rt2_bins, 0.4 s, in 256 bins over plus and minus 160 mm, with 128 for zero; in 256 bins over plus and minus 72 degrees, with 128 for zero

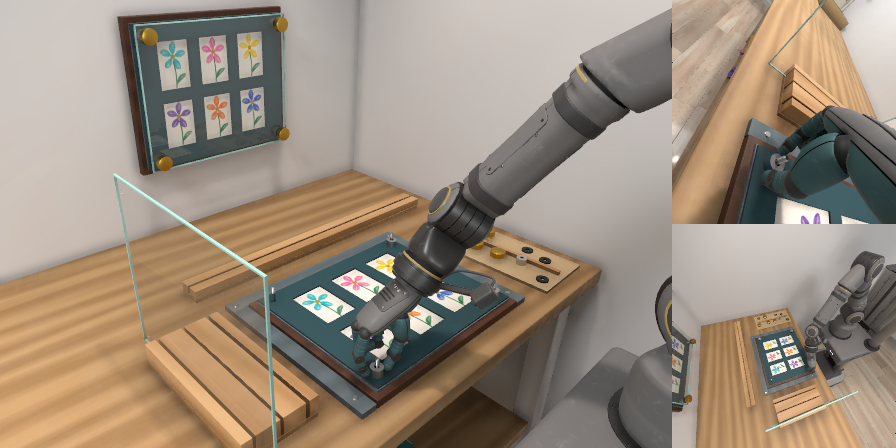R 361 161 34, 0 -1 -100, 36 93 -1, 9, tips 13 25 104, 13 55 105, 6 38 53. Base. Camera 7 580 511, 64 -62 -45, -68 -73 2

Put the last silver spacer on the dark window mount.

0 138 101 154 129 129 117 205 128 125 128 128 130 128 128 128 132 128 128 128
